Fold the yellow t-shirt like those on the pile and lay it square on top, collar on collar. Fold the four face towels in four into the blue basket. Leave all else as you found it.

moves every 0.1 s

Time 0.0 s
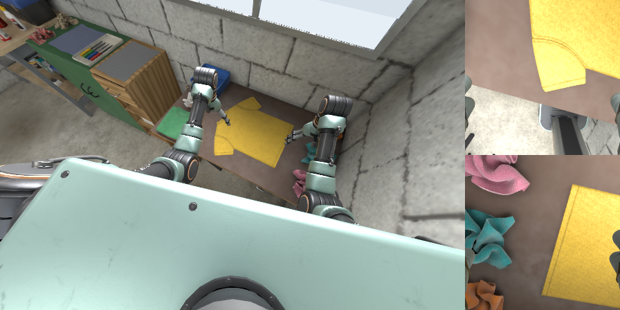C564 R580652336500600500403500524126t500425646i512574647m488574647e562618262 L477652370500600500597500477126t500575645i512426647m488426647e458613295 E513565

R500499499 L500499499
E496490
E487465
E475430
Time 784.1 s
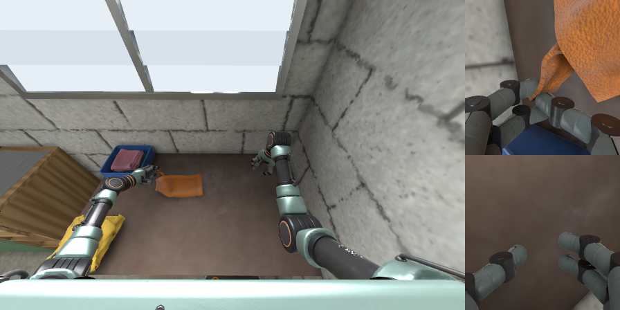C549 R535660363483598510431481570030t500476646i512523647m488523647e548617279 L396674370531558575478581446000t500503641i512490646m488501642e398616252 E500550

L499499499503501499500
hold
hold
hold
hold
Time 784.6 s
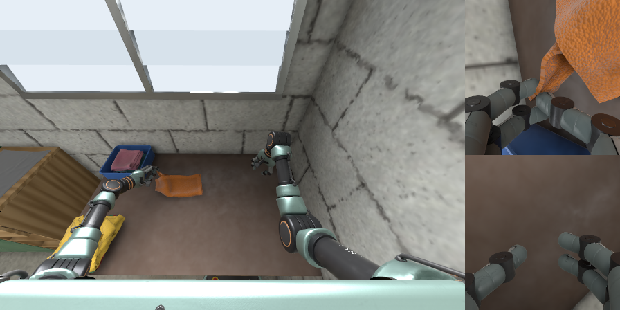C549 R535660363483598510431481570030t500476646i512523647m488523647e548617279 L396674370532556577478583449000t500503641i512490646m488501642e398616252 E500550

L500502500495500502500
L499505502491499503500
L498506503489499504500
L498507503488499505500
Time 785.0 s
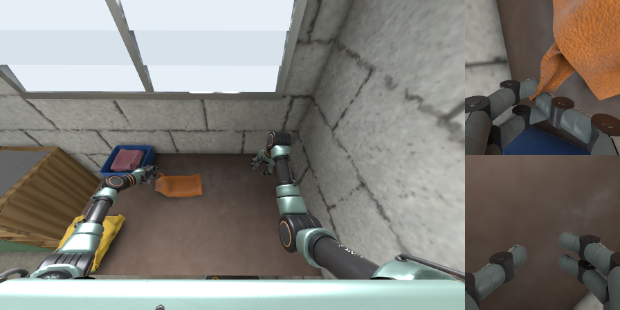C549 R535660363483598510431481570030t500476646i512523647m488523647e548617279 L395676371529564571476576440000t500503641i512490646m488501642e399615256 E500550

L498506503489500505500
L499506502489500505500
L499506502488500505500
L499506502489500504500
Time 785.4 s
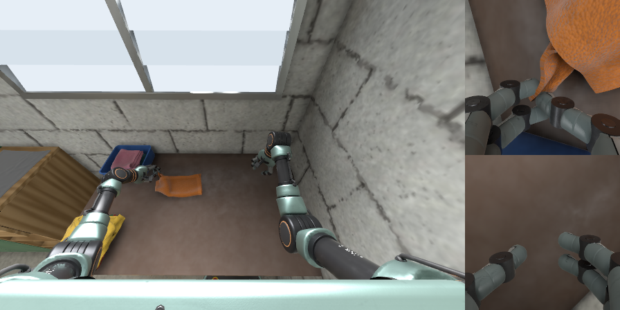C549 R535660363483598510431481570030t500476646i512523647m488523647e548617279 L394680372524577559471564429000t500503642i512490646m488502642e401615263 E500550

L499503501493500503500
hold
hold
L501498498
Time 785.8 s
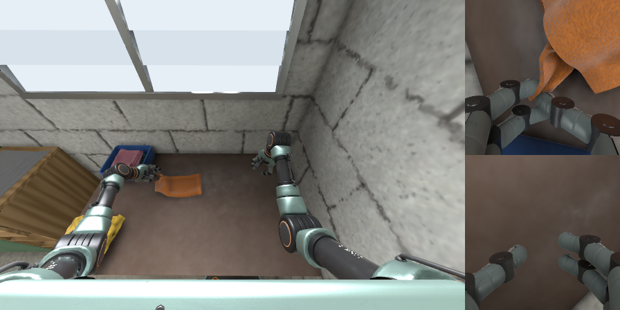C549 R535660363483598510431481570030t500476646i512523647m488523647e548617278 L394681372522581554469558425000t500503642i512490646m488502642e403614266 E500550

hold
hold
L500498500499500500500t500487492i500517491m500504497
L500497500498500501500t500505500i500501497m500489502
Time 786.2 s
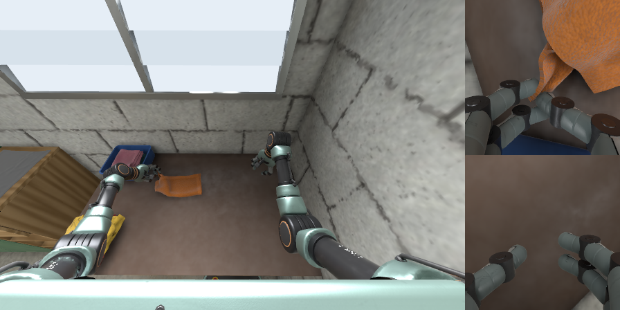C549 R535660363483598510431481570030t500476646i512523647m488523647e548617278 L394681372522581554469558425000t500503642i512490646m488501642e403614267 E500550

L499497500498500501500t500518504i500490500m500479505
L499497500497500501500t500520504i500489500m500480504
L499497500497500501500t500520504i500488501m500484504
L499496500497501501500t500508501i500494501
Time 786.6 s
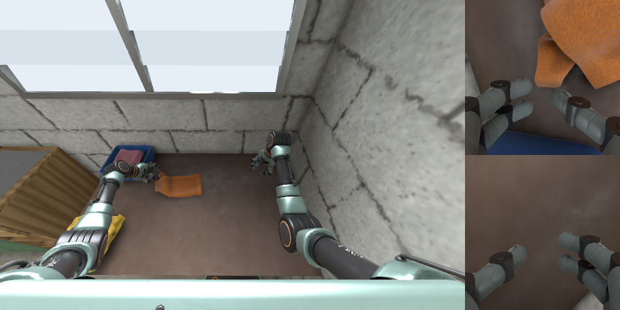C549 R535660363483598510431481570030t500476646i512523647m488523647e548617278 L393680373521584550468555422023t500521645i512480646m488482646e403613269 E500550

Lt500502500i500498500
L500498499500500501500t500498500i500501500m500499500
hold
hold
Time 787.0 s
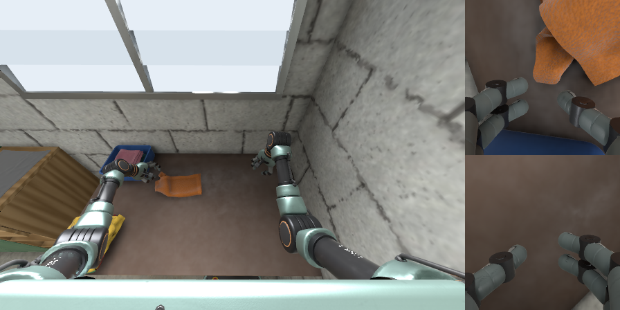C549 R535660363483598510431481570030t500476646i512523647m488523647e548617278 L392680373520585549467553422027t500523646i512479646m488479647e403613269 E500550

hold
hold
L502498499
hold
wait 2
